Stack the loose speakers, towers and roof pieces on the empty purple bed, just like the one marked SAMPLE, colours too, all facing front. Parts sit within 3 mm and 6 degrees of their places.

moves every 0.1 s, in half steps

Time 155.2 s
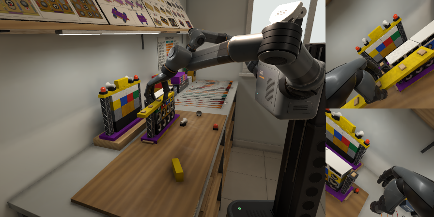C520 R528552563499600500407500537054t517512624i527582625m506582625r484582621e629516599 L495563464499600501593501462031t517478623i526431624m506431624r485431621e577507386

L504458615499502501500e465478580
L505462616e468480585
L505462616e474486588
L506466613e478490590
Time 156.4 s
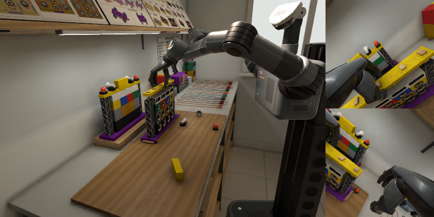C520 R528552563499600500407500537054t517512624i527582625m506582625r484582621e629516599 L497559510499600500592501461031t517478623i526431624m506431624r485431621e566504422

L501504499
hold
hold
hold
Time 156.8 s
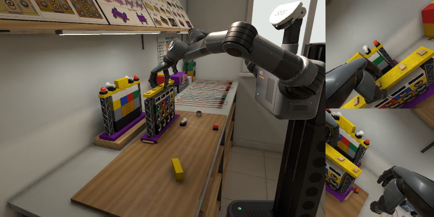C520 R528552563499600500407500537054t517512624i527582625m506582625r484582621e629516599 L497559510499600500592501461031t517478623i526431624m506431624r485431621e566505422

L500498500
hold
L500500500501502499500
L500504500502504496500
L500506500
L501506501
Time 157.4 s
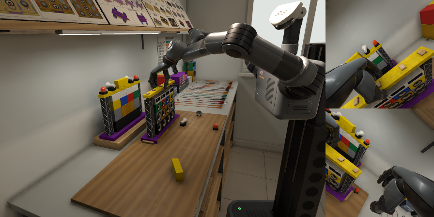C520 R528552563499600500407500537054t517512624i527582625m506582625r484582621e629516599 L497560510501600501591500460031t517478623i526431624m506431624r485431621e565506422

L501510501500502500500
L500512500
L500514500
L500512500
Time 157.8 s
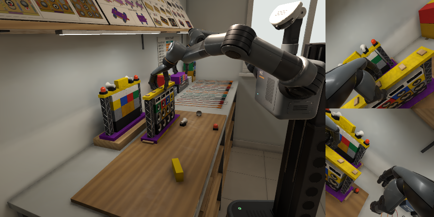C520 R528552563499600500407500537054t517512624i527582625m506582625r484582621e629516599 L497563511501600501591500459031t517478623i526431624m506431624r485431621e565507422

hold
L501500499
hold
hold
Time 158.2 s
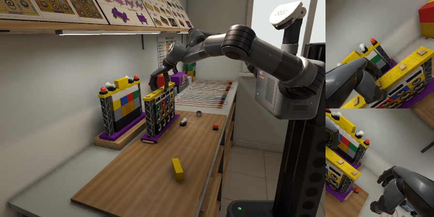C520 R528552563499600500407500537054t517512624i527582625m506582625r484582621e629516599 L497564511501600501591500459031t517479623i526431624m506431625r485431621e565507421

Lt501486497i499507498m500505499r500501500
L500498500t500495499i500503499m500502499
Lt500501500i500499500m500499500r500499500
Lt500501500i500499500r500499500
Lt500501500i500498500m500498500r500498500
L500496500t500502500i500498500m500497500r500497500
L501484499t500505500i501494500m500493500r499493500
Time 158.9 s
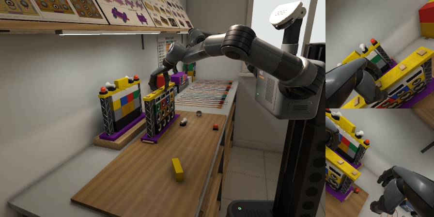C520 R528552563499600500407500537054t517512624i527582625m506582625r484582621e629516599 L497563511501600501591500459036t516481624i526429624m506429625r485429621e565507421

L504468499500502500500t500507500i501493500m500492500r499492500
L514450498500508500500t500504500i501494500
L528444495500516500500t500497500i500501500m500501500r500501500e516476479
L550466489500526500500i500502500
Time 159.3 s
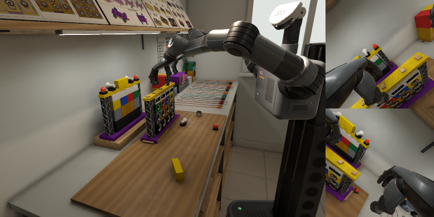C520 R528552563500600499407500537054t517512624i527582625m506582625r484582621e629516599 L500554510501600501588500453047t516486624i526422624m506421625r485422621e567503419

R501498499 L567496486500536500500
L578528484500544500500
L585546482501548499500e509514437
L588554483501548499500e510516441
